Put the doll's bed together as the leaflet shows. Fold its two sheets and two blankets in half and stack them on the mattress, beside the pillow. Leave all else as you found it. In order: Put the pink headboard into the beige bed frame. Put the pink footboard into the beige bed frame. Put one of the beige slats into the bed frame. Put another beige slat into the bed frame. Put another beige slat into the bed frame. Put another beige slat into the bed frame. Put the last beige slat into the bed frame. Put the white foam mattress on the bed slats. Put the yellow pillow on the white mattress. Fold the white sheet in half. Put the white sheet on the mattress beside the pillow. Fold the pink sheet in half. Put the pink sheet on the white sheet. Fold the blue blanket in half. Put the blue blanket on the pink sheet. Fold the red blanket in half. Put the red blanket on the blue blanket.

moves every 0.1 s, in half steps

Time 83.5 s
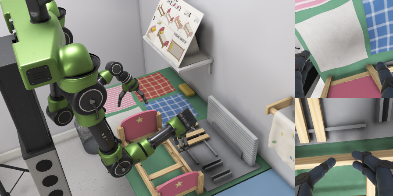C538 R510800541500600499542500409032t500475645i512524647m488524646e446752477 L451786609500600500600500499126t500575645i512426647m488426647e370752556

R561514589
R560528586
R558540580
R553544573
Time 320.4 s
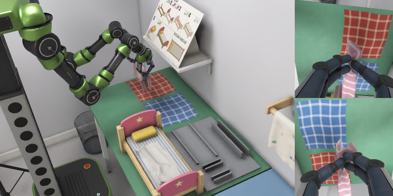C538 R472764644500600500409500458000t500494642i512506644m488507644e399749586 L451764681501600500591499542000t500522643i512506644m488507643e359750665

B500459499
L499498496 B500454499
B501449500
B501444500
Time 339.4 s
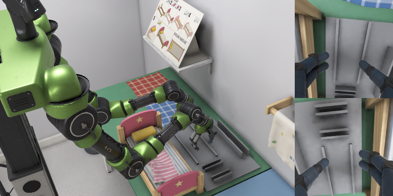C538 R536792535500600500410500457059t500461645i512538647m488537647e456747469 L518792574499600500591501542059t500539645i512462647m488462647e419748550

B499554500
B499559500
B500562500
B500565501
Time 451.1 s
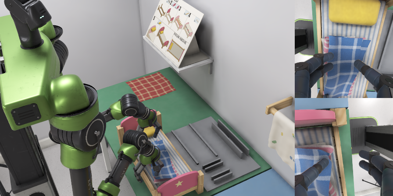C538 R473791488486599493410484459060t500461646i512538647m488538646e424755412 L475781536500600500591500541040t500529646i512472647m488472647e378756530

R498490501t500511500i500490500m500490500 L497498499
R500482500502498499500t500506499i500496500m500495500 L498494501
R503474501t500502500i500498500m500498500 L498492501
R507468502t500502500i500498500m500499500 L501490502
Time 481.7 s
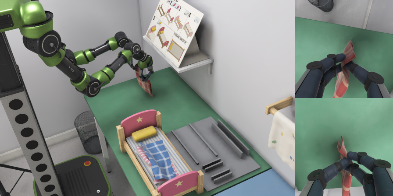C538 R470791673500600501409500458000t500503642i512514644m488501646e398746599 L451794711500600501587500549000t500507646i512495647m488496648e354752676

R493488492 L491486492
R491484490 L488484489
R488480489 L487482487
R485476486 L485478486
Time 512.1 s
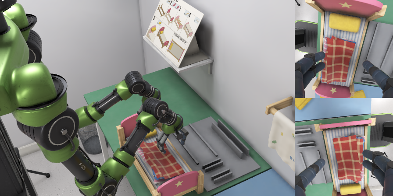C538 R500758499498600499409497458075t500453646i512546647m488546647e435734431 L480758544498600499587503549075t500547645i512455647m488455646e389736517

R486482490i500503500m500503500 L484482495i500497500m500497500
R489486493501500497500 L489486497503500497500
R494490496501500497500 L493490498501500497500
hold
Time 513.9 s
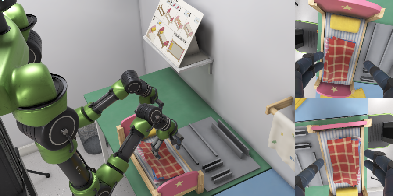C538 R495763495498600499409498458079t500451646i512548647m488548647e429736425 L478755543500600500587500549079t500549645i512452647m488452646e386736516

R480534490499500503500
R480534490499500503500
R480534492499500503500
R482534491499500503500
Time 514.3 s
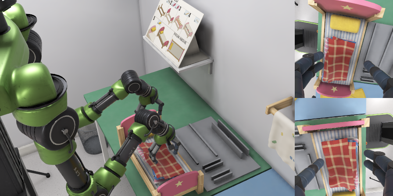C538 R492769494496600498409496458079t500451646i512548647m488548647e427736422 L478755543500600500587500549079t500549645i512452647m488452646e386736516

R482534489499500504500
R482534491
R482534491499500503500
R480534492499500503500
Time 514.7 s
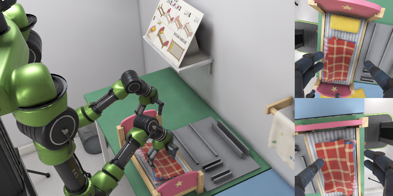C538 R489774493494600497409494458079t500451646i512548647m488548647e425736420 L478755543500600500587500549079t500549645i512452647m488452646e386736516

R482534491
R483534493499500503500
R483534493
R483536493499500503500
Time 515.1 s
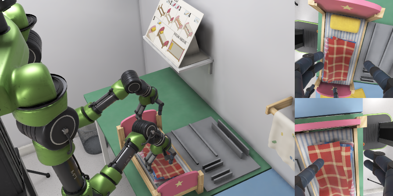C538 R486780492493600497409492458079t500451646i512548647m488548647e423737418 L478755543500600500587500549079t500549645i512452647m488452646e386736516

R483536493
R485534492
R485530492
R487530492501500502500
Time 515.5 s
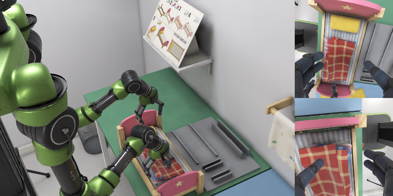C538 R484786491492600496410491458079t500451646i512548647m488548647e422737416 L478755543500600500587500549079t500549645i512452647m488452646e386736516

R487526494
R488524496
R490522495498500501500
R490520495
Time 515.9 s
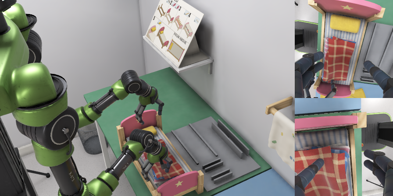C538 R482791490491600496410490458079t500451646i512548647m488548647e421737415 L478755543500600500587500549079t500549645i512452647m488452646e386736516

R492516496
R493512498
R493510498
R493508498
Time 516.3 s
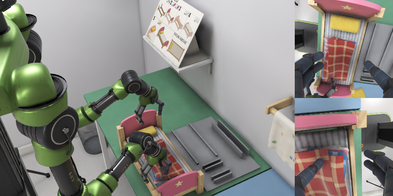C538 R481793490491599495410490458079t500451646i512548647m488548647e420737414 L478755543500600500587500549079t500549645i512452647m488452646e386736516

R495506497
hold
R497502499
hold
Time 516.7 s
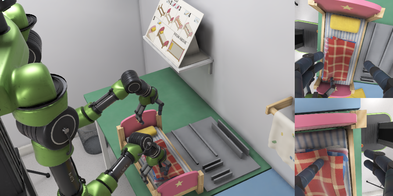C538 R481794489491599495410490458080t500451646i512548647m488548647e420737414 L478755543500600500587500549079t500549645i512452647m488452646e386736516

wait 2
R497498499
hold
R493498498501500502500
R491496499
R489496499
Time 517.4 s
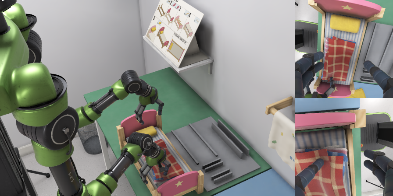C538 R480794489490599496410489458080t500451646i512548647m488548647e420737413 L478755543500600500587500549079t500549645i512452647m488452646e386736516

R487496498
R487496498
R487496498
R489494497
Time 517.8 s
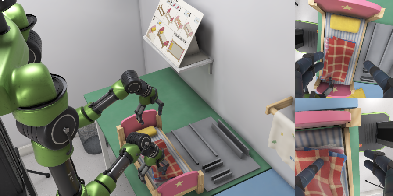C538 R478794489490599496410489458080t500451646i512548647m488548647e419737413 L478755543500600500587500549079t500549645i512452647m488452646e386736516

R489494499
hold
R494498500
R496498499
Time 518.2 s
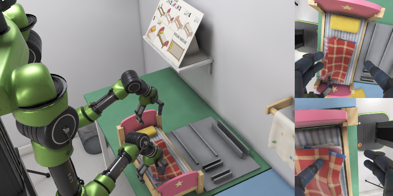C538 R477793489490599496410489458080t500451646i512548647m488548647e419737412 L478755543500600500587500549079t500549645i512452647m488452646e386736516

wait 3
R499500498
R502500499
R504500499
R504500501
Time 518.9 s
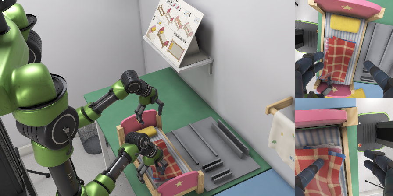C538 R477793489490599496410489458080t500451646i512548647m488548647e419737412 L478755543500600500587500549079t500549645i512452647m488452646e386736516

R506502500
R508502499
R510502499
R510502499
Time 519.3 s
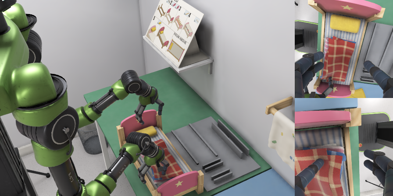C538 R479794489490599496410489458080t500451646i512548647m488548647e420737413 L478755543500600500587500549079t500549645i512452647m488452646e386736516

R508502499
R508504499
R508502499
R508502497
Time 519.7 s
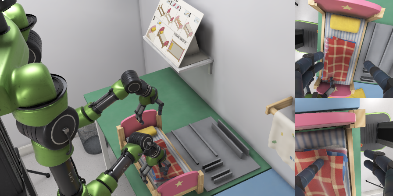C538 R480794489490599496410489458080t500451646i512548647m488548647e420737414 L478755543500600500587500549079t500549645i512452647m488452646e386736516

R506500498
hold
hold
R500500500
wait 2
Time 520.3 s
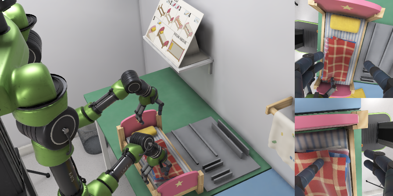C538 R481795489490599496410489458080t500451646i512548647m488548647e420737414 L478755543500600500587500549079t500549645i512452647m488452646e386736516

hold
R499496498
R500494500 L497498499
R500490500
R501488502501500497500 L497496499
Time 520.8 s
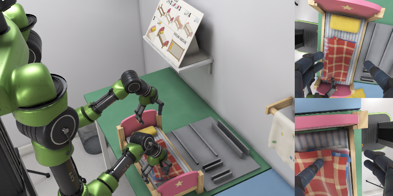C538 R481794489490599496410489458080t500451646i512548647m488548647e421737414 L478755543500600500587500549079t500549645i512452647m488452646e386736516

R503482501 L497496499
R504478501 L497494499
R505474503 L497494499
R507470502 L497492499
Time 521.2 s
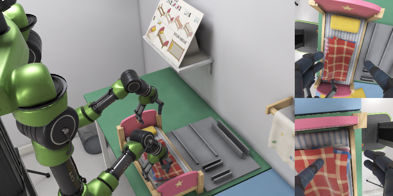C538 R482790490491600496410490458080t500451646i512548647m488548647e421737415 L478755543500600500587500549079t500549645i512452647m488452646e386736516

R509464503501500497500 L499492498
R509460503 L499492498
R512456504501500497500 L497490499
R512452504501500497500 L497490499
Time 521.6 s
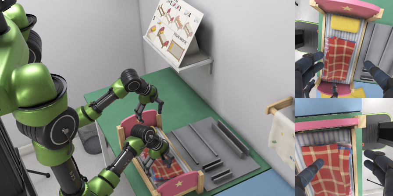C538 R485784491492600497410492458080t500451646i512548647m488548647e422737416 L478753543500600500587500549079t500549645i512452647m488452646e387736516

R512452504501500496500 L497490499
R513452506 L498490501
R513452506501500497500 L498488501
R515452508501500497500 L498488501
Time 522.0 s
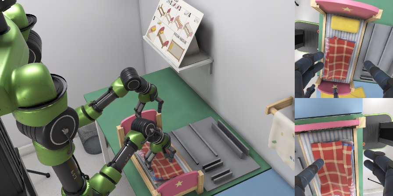C538 R487776492494600497409494458080t500451646i512548647m488548647e423737418 L478752543500600500587500549079t500549645i512452647m488452646e388736517

R515452506501500497500 L499488498
R515452506501500496500 L499490498
R515452506 L497490499
R515452506501500497500 L497490499
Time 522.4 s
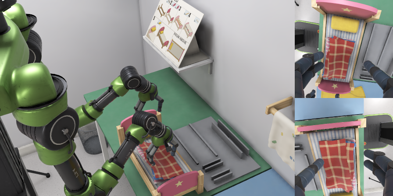C538 R490768493496600498409496458080t500451646i512548647m488548647e425736421 L478750543500600500587500549079t500549645i512452647m488452646e388736517

R515452508501500497500 L497490499
R517452507501500497500 L497490499
R517452507501500497500 L497490499
R516454505501500497500 L497490499
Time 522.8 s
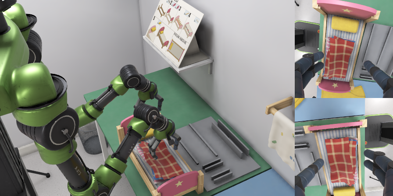C538 R493760494498600499409497458080t500451646i512548647m488548647e428736424 L478749543500600500587500549079t500549645i512452647m488452646e389736517

R517454507501500497500 L497490499
R517454507501500497500 L497490499
R517454507501500497500 L497490499
R515458506501500497500 L499490498
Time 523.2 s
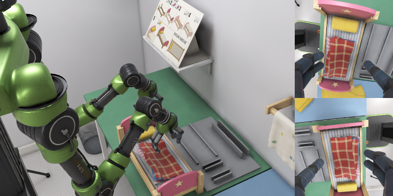C538 R496752496499600500409499458080t500451646i512548647m488548647e432735428 L477747543500600500587500549079t500549645i512452647m488452646e390735517

R513462506501500497500 L499490498
R512466504 L499490498
R509472503
R507478502 L497494499
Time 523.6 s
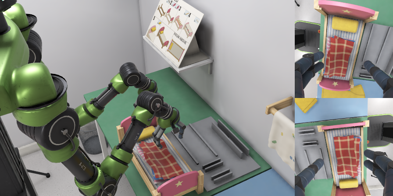C538 R498747497500600500409500458080t500451646i512548647m488548647e434734431 L478746543500600500587500549079t500549645i512452647m488452646e390735517

R504484501
R502490499
hold
R500496500501500497500
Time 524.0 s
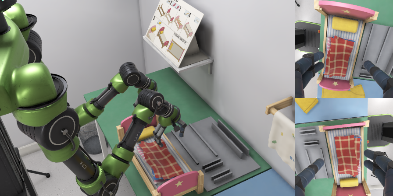C538 R499746497500600500409500458080t500451646i512548647m488548647e435734432 L478746543500600500587500549079t500549645i512452647m488452646e391735517

hold
hold
R497500499500500500500
hold
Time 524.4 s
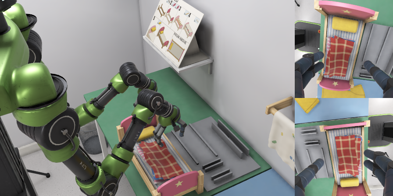C538 R499745497501600500409501458080t500451646i512548647m488548647e435734432 L478746543500600500587500549079t500549645i512452647m488452646e391735517

hold
hold
hold
hold
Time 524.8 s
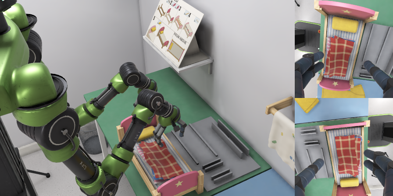C538 R499746497501600500409501458080t500451646i512548647m488548647e435734432 L478746543500600500587500549079t500549645i512452647m488452646e391735517

done
